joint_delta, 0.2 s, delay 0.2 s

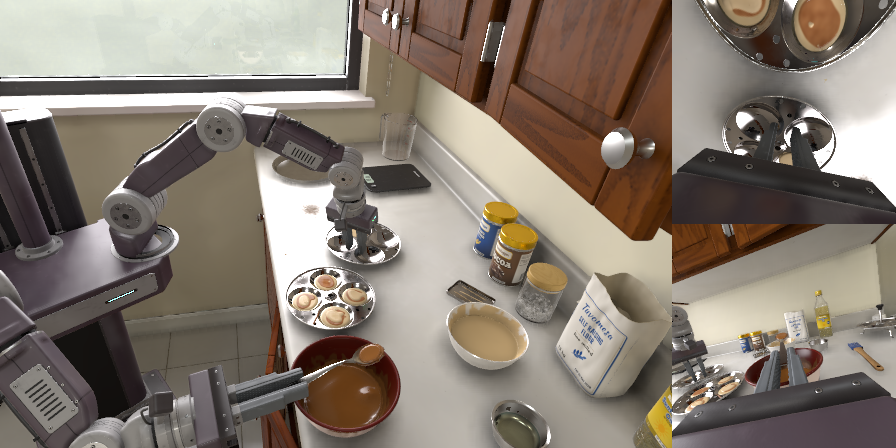R joints -16 67 64 119 65 43, 622 196 118, 36 93 5, 93 -36 -1, 13. L joints 46 41 75 -19 56 72, 349 594 26, -10 30 -95, -95 -32 0, 24. Torso joints 603. Camera 928 -41 652, -60 58 -55, 67 74 5

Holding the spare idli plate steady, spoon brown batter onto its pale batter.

R500501499500500501487 L500503500500498500500
